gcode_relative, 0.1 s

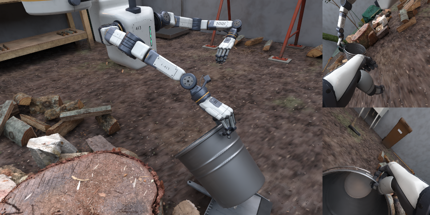R 696 -183 353, 22 -3 -98, 97 13 21, 1, tips 22 40 124, 23 59 122, 3 54 114, -11 47 114, -27 82 109. L 336 420 359, -1 -11 -99, 0 99 -11, 60, tips 14 -9 124, 21 -84 125, 4 -85 126, -12 -85 122, -28 -87 109. Camera 955 -737 849, -60 58 -55, 72 69 -7

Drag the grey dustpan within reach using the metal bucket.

T1 G91 G1 X-3.8 Y0.3 Z-0.9 A0.3 B0.9 C-0.1 S0.0
